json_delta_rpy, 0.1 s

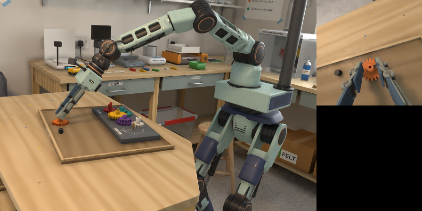R 779 -271 53, 57 -21 -80, -34 -94 1, 32. Camera 1342 765 441, -68 -67 -28, -72 69 8

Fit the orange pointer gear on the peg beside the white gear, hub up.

{"arm": {"position": {"x": 0.1, "y": -0.1, "z": 0.3}}}
